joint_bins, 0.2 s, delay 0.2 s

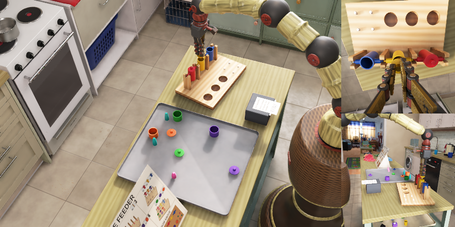R joints 43 44 18 54 0 63 -11, 597 -519 178, 1 0 -100, 53 85 0, 10. Torso joints 249. Base. Camera 557 1012 1580, 9 -63 -77, -100 -6 -7

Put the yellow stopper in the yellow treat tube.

128 131 129 128 128 125 128 0 128 128 128 128
